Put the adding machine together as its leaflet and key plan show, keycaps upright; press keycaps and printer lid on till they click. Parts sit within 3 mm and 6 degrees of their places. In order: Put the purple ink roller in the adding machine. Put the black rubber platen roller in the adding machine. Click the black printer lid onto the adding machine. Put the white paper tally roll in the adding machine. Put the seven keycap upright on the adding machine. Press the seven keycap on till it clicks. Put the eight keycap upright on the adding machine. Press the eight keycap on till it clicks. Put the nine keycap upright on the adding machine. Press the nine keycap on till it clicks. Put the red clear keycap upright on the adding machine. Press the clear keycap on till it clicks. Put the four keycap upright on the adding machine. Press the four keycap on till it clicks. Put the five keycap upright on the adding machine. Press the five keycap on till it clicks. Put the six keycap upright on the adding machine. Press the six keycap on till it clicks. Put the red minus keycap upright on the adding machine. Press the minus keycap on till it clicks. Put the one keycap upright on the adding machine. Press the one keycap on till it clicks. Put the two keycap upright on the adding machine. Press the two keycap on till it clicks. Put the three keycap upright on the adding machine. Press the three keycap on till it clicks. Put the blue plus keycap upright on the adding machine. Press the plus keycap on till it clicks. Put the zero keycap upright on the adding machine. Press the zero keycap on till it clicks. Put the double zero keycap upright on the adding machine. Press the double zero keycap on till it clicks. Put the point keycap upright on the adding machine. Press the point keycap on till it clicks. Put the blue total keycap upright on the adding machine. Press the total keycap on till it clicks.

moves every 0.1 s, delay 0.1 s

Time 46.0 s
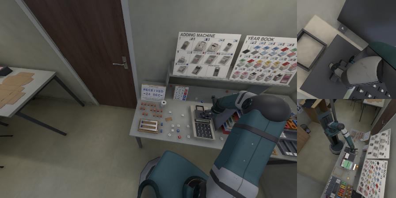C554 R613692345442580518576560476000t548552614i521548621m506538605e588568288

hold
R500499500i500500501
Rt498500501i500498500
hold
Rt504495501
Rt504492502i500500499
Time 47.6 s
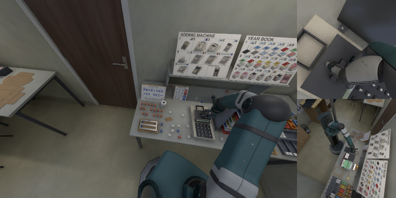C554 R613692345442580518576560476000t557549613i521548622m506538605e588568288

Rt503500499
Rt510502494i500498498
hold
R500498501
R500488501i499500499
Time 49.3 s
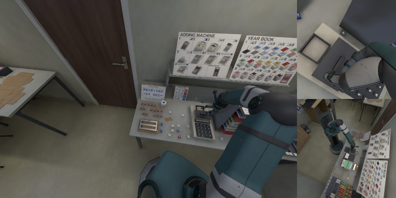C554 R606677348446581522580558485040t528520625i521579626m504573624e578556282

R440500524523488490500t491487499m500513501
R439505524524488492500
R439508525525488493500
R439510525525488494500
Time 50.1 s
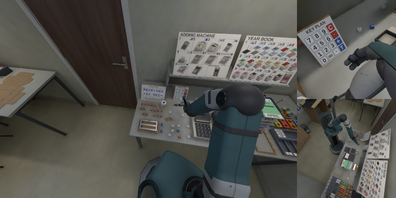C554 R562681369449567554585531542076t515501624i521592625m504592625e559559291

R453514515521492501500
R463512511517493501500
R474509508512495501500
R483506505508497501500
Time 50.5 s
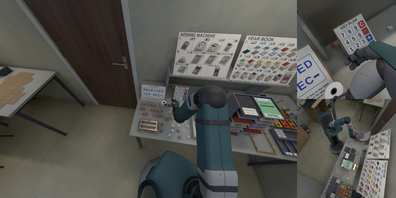C554 R542687376442549565579515560076t515501624i521592625m504592625e549575303

R491503502
hold
hold
hold
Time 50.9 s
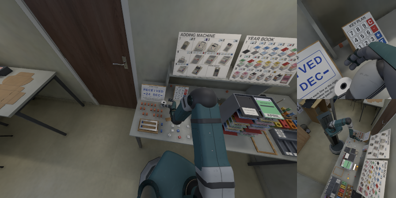C554 R538687377440545566578512562076t515501624i521592625m504592625e548577304

R500513506507500500500
R500525512514500500500
R499533511515500501500
R499532507512500501500
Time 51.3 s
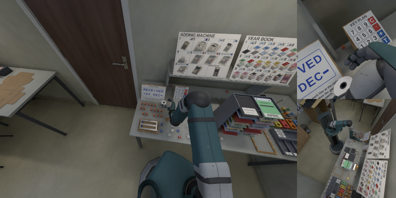C554 R538695381440535572577504563076t515501624i521592625m504592625e548591310

R500525502
R502517500
R502508500
hold
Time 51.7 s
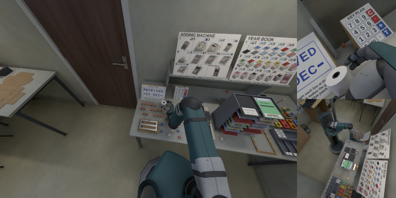C554 R538703382440531574577500563076t515501624i521592625m504592625e548602312

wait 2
Rt500506500i500494500m500495500
hold
Rm500495500
Rt500505500i500495500m500495500
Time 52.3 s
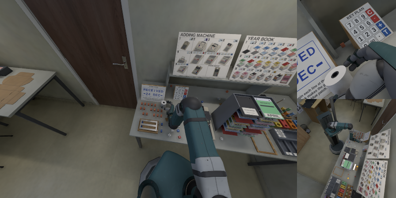C554 R538703382440531574578500563066t515506624i521586625m504587625e548602312

Rt500505500i500495500m500495500
Rt500505500i500495500m500495500
Rt500505500i500495500m500495500
Rt500504500i500495500m500495500
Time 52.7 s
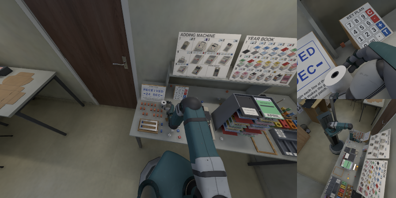C554 R538703382440531574578500563056t515511624i521581625m504582625e548602312

Rt500504500i500495500m500495500
Rt500504500i500495500m500495500
Rt500504500i500495500m500495500
Rt500499500i499500500m500495500
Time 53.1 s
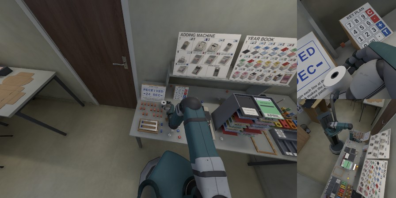C554 R538703382440531574578500563046t515515624i521576625m505576625e548602312

Ri500501500m500495500
Rt500504500i500497500m500499500
Rt501514499i500492499m500498499
Rt501522497i500487498m500496499
Rt501521496i500488497m500494498
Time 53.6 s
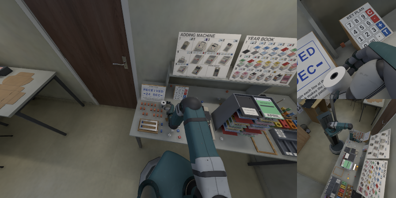C554 R538703382440531574578500563044t515516625i521575625m505574625e548602312

R500500500t501521496i499486497m500492498
Ri499485497
hold
hold
R503488500499500498500
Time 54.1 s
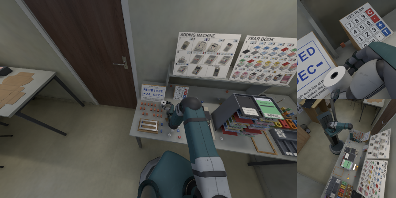C554 R538703382440531574578500563042t515517625i521574625m504574625e548602312

R509475499498500494500
R522463499494500485500
R535461498490499477500
R545463497487499473500
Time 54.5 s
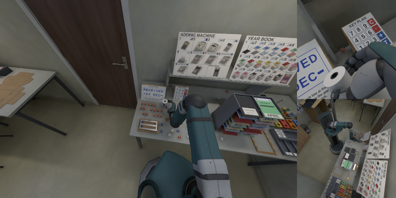C554 R542695381444540572577495563042t515517625i521574625m504574625e551591310

R549468495485498473500
R551474494484497474500
R552479494483496475500
R554484494482495477500
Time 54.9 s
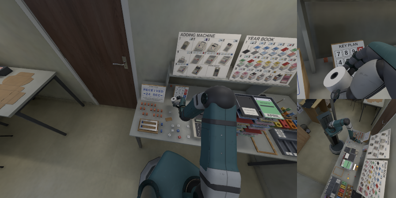C554 R562683379463572559571481568042t515517625i521574625m504574625e560569299

R555486493482494478500
R556488493481492479500
R556491493481490480500
R556495493479487480500
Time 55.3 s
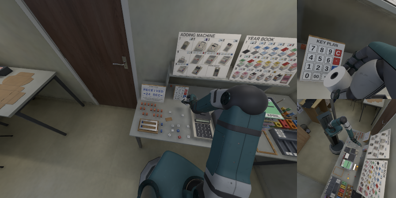C554 R588677375487594531555481581042t515517625i521574625m504574625e569559289

R555500492478485481500
R548506493479482482500
R539513493481481484500
R529515494485482488500
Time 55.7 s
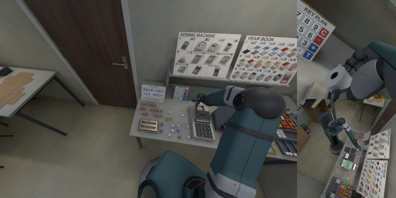C554 R609679370509600502531496595042t515517625i521574625m504574625e576562289

R521515495489486491500
R512514497494492495500
R505512498
R501508499
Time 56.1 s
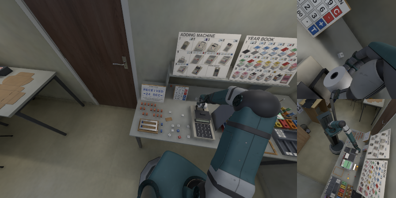C554 R616684368520598490515507599042t515517625i521574625m504574625e579566290

hold
hold
hold
R500504500
R499508500
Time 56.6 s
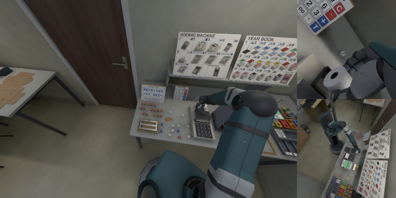C554 R617686368520598490515507599042t515517625i521574625m504574625e580567291

R500509500
R500507500
R500504500
hold
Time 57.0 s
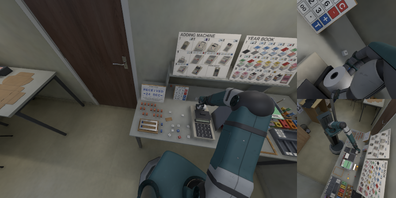C554 R616690368520598490515507599042t515517625i521574625m504574625e580569292

R502500500
R503500499
R503500499
hold
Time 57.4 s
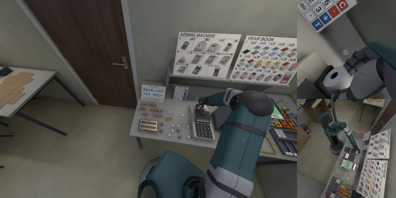C554 R617690368520598490516507599042t515517625i521574625m504573625e581569293

R500501500
R500504500
R499505500
R499505500
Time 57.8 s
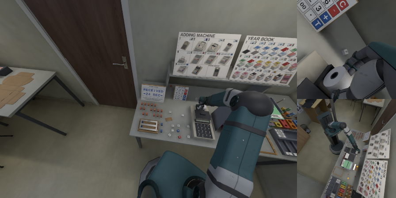C554 R617691368520598490516507599042t515517625i521574625m504573625e581570293

R499504500
R500503500
hold
hold
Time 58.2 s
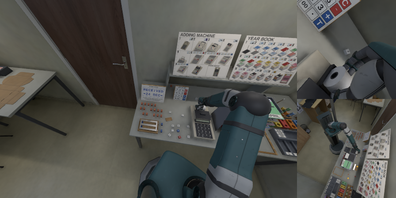C554 R617693368520598490515507599042t515517625i521574625m504573625e581571294

R500501499t502516497i500489498m500494498
Rt500505500i500496500m500498500
Rt500499500i500501500m500501500
Rt500496500i500503500m500503500
Rt500495500i500504500m500504500
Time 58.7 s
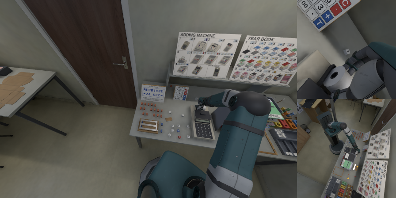C554 R617693368520598490515507599044t515516625i521576626m504575626e581571294

hold
Rt500494500m500502500
Rt500493500
Rt500492500
Rt500491500
Rt500490500
hold
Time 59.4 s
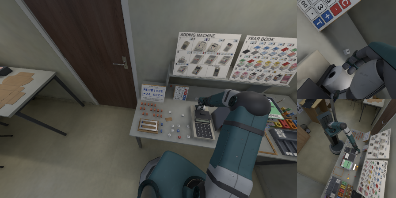C554 R617693369520598491515506599049t515515624i521579626m504579626e581571293

Rt499489500
Rt499488500
hold
R499498498t499487500
R499486498t499487500
R499473497t500486500
R500462498t500497500m500501500
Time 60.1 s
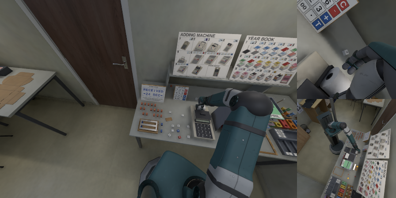C554 R617689368520598490515507599058t514506625i521579626m504579626e581570293

R500461500t501507500
R500474501t501511500
R500490500
R501499500
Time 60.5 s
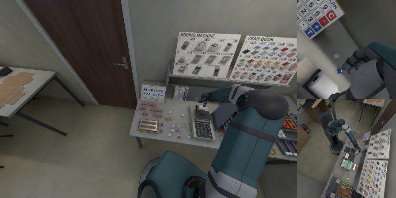C554 R617677368520598490515506599053t515511625i521579626m504580626e578561287

hold
hold
Rt499498500i499504500m500496498
Rt499490501i497513501m500479487
Rt500481500i496521499m501466468
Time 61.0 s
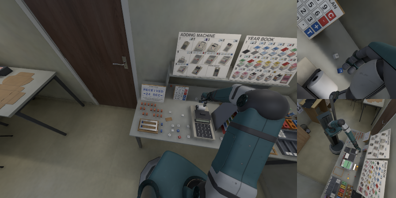C554 R617677368520598490515507599052t516513625i521580626m504579625e578561287

Rt500478498i495522497m502471458
Rt500484497m502484466
Rt500491498m501495482
Rm500498493
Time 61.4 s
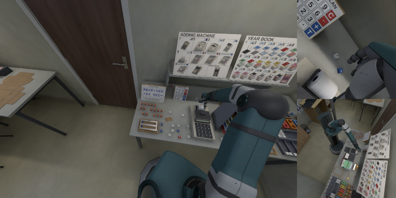C554 R617677368520598490515507599068t515491624i516604624m506545584e578561287

Rm500500495
Rm500501496
hold
hold
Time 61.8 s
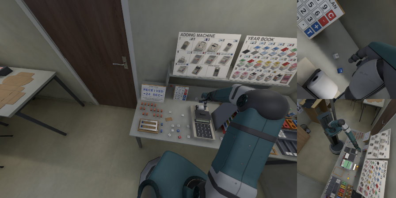C554 R617677368520598490515507599072t515487623i515606623m506544575e578561287

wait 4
R503505511502505503500t500509501i500484502
R507511524504511507500t500512501i500481502
R511520536506516510500t500513501
R513527543508519511500t500513500i500488500
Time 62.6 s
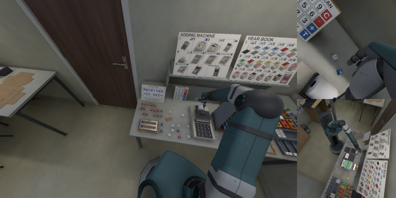C554 R618679373515599492522505597059t515495624i515593625m506544575e579565290

R513530544509519512500t500513500i500488500
R512530541509518511500t500513500i500488500
R510526533507515509500t500512500i500490500
R507521525506511507500t500511500i500495500
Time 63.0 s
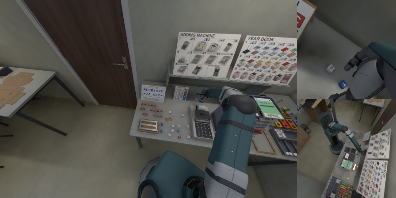C554 R623690390497600500547501588036t515510624i515578625m506544575e584584300

R505515517505507504500t500499500i500499500
R503510511504505503500t501508499i501489498m500500498
R502505505t500502500i500498500m500500499
Rt500504500
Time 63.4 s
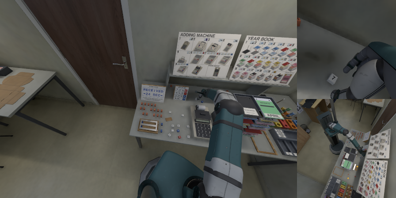C554 R625698399490599508558500582023t515518624i516569625m506544574e585597303

Rt500505500i500497500
Rt500502500i500502500m500500501
R500501501500500500500
R501509504i499504500
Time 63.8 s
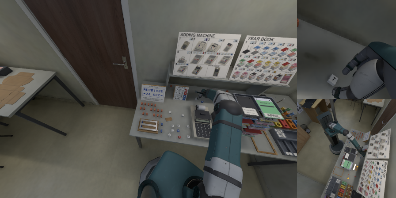C554 R625698399490599508558499582019t516523624i516569625m506544574e585597303

R502518508
R502523509
R502523508
R501517506
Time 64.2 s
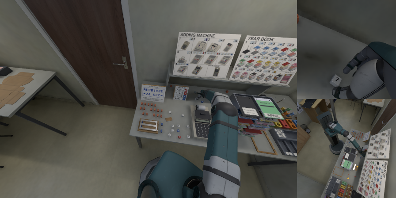C554 R626705402490599508558500582020t516522624i515572625m506544574e586607305

R501512503
R501506501
R500503500
hold
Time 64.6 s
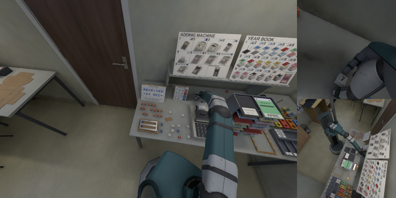C554 R626709403490599508558500582020t516522624i515572625m506544574e586612305

hold
Rt500505500i500496500
hold
hold
Rt500504500i500496500
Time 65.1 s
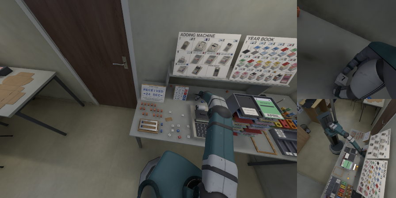C554 R626709403490599508558499582016t516525624i515569625m506544574e586612305

Rt499503500i500496500
Rt499503500i500496500
Rt500503500i500496500
Rt500503500i500496500
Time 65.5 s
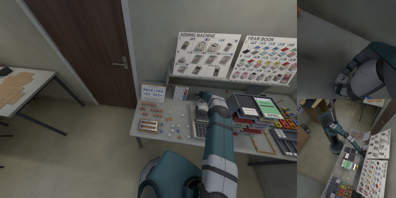C554 R626709403490599508558499582010t515529624i515565625m506544574e586612305

Rt500503500i500496500
Rt500501500i499500500
Rt500503499i500497499m500500499
Rt500506498i501494498m500500497
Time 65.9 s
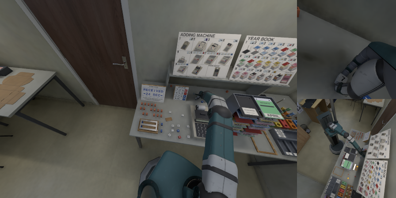C554 R626709403490599508558499582007t515531624i515563625m506544574e586612305

hold
Ri501494499m500500497
Rm500500497
Rm500500497
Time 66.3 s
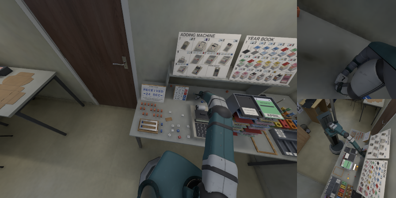C554 R626709403490599508558499582006t515532624i516562625m506544571e586612305

Ri501494498m500500497
R499498500
R495488499500499500500t501506499m500500497
R487478496499498500500
